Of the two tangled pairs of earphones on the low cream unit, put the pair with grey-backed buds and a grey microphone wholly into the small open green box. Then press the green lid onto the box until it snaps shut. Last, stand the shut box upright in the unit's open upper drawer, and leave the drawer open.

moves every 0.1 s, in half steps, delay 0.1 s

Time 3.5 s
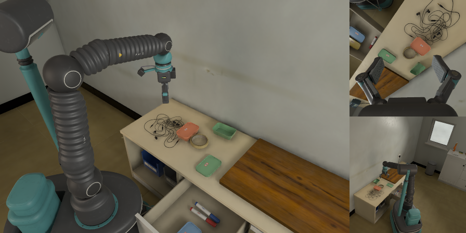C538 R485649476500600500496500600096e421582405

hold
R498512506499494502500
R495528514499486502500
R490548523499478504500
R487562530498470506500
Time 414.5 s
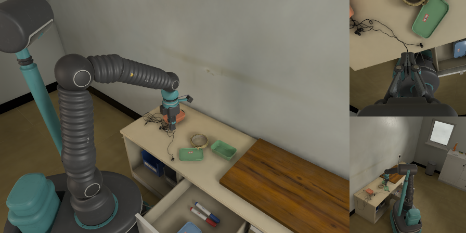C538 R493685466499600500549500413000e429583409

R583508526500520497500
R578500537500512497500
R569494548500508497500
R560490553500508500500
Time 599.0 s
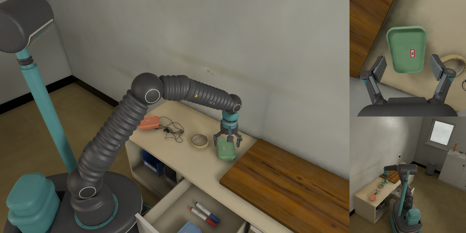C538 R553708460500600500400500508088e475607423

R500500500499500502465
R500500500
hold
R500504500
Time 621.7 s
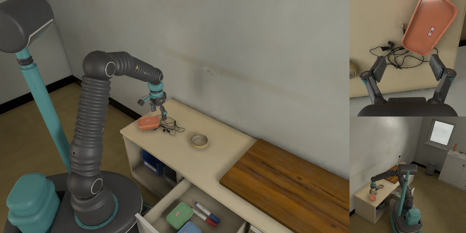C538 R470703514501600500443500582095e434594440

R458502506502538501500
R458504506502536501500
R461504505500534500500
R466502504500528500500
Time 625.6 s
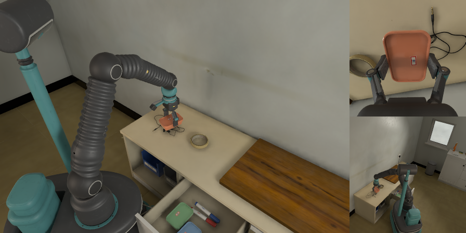C538 R490704502499600500443499582077e442595436

R581506467501468498500
R561512476500476500500
R535524487
R514532495498496499500
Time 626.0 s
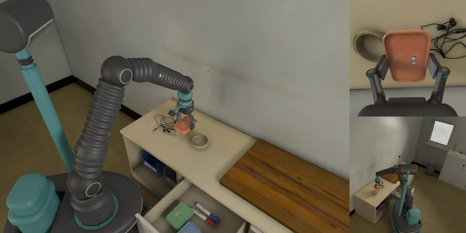C538 R508705495499600500425499567077e451597435

R501524498
hold
R500500500
hold
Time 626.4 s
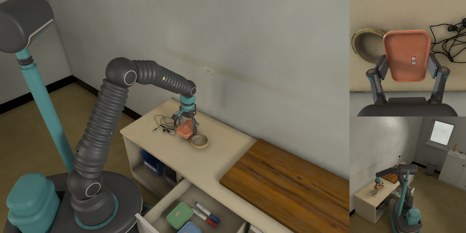C538 R510710494500600500424500565077e453599436

hold
R500508500
R500520500
R500526500
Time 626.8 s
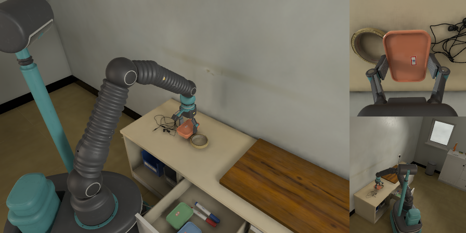C538 R510710494500600500424500565077e453599437

R500524500500500500515
R500516500
hold
hold
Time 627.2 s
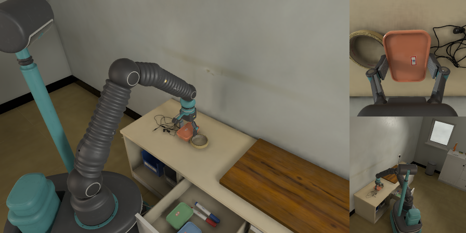C538 R510715494500600500424500565077e455601438

hold
hold
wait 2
R500476500
R497454500500500500460
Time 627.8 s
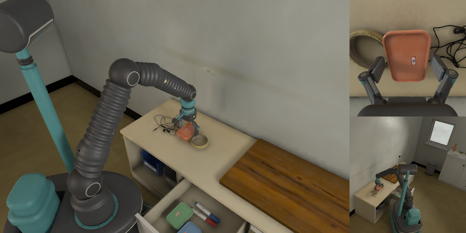C538 R510715494500600500424500565092e455601438

R496444502501502498460
R492456504500508500460
R487470507500518500500
R481488511500528500500
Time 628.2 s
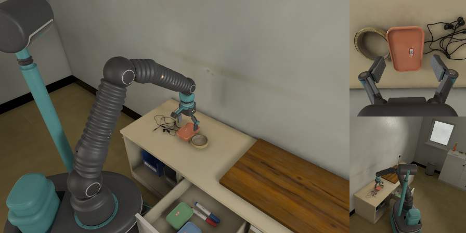C538 R509706495500600500426500567092e451598435

R477498510500534500460
R475500513500536500464
R473500515500538500500
R475502513502538501500
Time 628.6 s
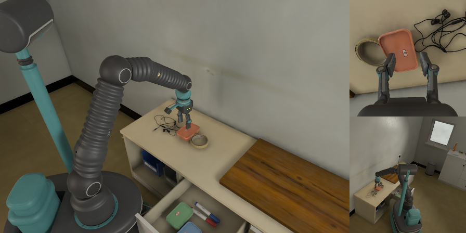C538 R504704497500600500443500582052e449597435

R473502512502536501500
R472500514500536500500
R473500515500536500500
R475502513500536500500
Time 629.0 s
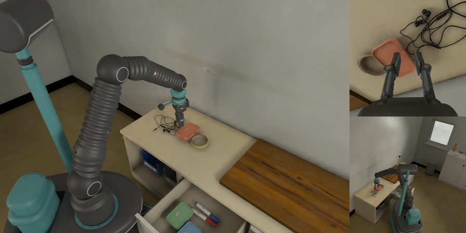C538 R499704500500600500468500595030e446596436

R475502513500538500500
R473500515500538500500
R472500514502536501500
R473500512502536501500
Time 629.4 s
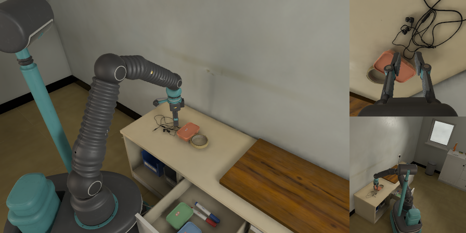C538 R493705503501600500494500600030e444596437

R475500513500536500500
R473500515500536500500
R472500514500538500500
R473500512500538500500
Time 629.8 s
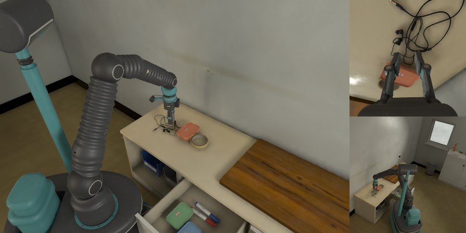C538 R487705506500600500521500598030e441595438

R475502513500536500500
R477502513502534501500
R480500510502526501500
R485498506500520500500
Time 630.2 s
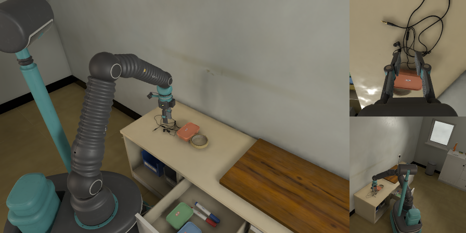C538 R482705509500600500546500589030e439595439

R492500504
hold
hold
hold
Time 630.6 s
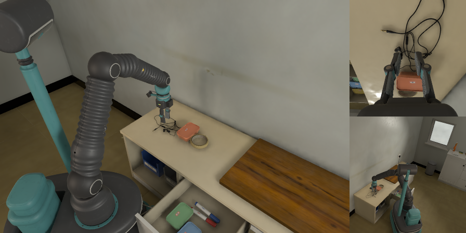C538 R480705510500600500554500584030e438595440

R505502504500510500496
R508504506500520500500
R512508507500530500500
R515510507500536500500
R515512509500538500500
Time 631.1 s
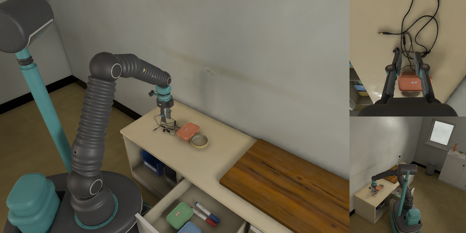C538 R481706511500600500564500577026e440596441

R515510509500538500500
R515510509500538500500
R514512508500538500500
R515512509500538500500
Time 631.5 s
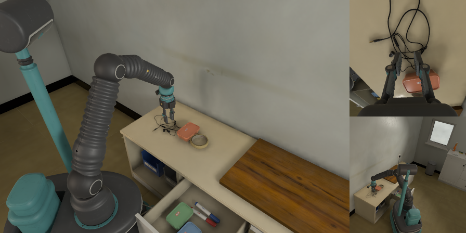C538 R485709513500600500583500556026e442599444

R515510509500538500500
R515510509500538500500
R515510509501538498500
R514510508501538498500
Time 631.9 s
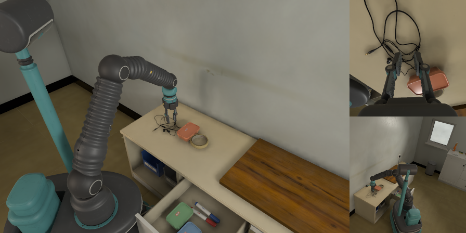C538 R488711515500600499595500531026e445601446

R514512508500538500500
R515510509500538500500
R515510509500536500500
R512508507500528500500
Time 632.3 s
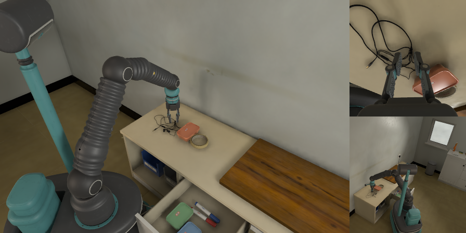C538 R491713517500600500600500503026e447603449

R509508505500520500500
R504510501501512498500
R500516500
R500518500
